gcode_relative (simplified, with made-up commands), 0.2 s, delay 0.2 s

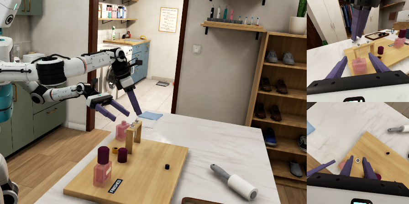R 652 -283 191, 42 -4 -91, -11 -99 0, 36. L 601 -195 136, 54 -79 -29, -83 -56 0, 86. Camera 244 -1423 603, 37 88 -29, 93 -36 9

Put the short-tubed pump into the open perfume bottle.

T1 G91 G1 X0.5 Y-1.0 Z-16.2
T2 G91 G1 X6.1 Y-9.6 Z-25.4
